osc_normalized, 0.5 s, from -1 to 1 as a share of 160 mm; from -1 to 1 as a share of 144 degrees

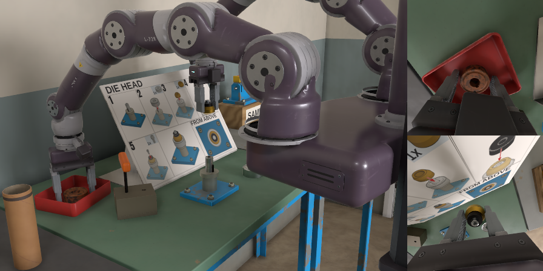R 559 -96 172, 0 0 -100, -7 -100 0, 41. L 573 329 20, 0 -1 -100, -27 -96 1, 70. Base. Camera -374 733 456, 72 -63 -29, -66 -75 -2

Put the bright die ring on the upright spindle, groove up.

[0.000, 0.000, 0.000, 0.000, 0.000, 0.000, 0.25, -0.020, -0.039, 0.324, 0.001, 0.001, -0.003, -0.48, 0.000, 0.000, 0.000]
